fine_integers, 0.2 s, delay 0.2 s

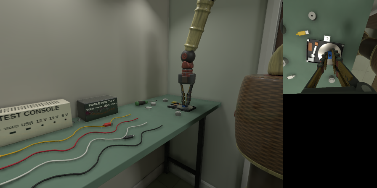R 470 4 861, 0 0 -100, -98 -22 0, 14. Camera 52 771 1083, 72 -67 -19, -69 -73 -2
47031,372,86051,-24467,19624,-10,1402

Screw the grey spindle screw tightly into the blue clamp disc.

47112,416,85891,-24635,19378,-144,696
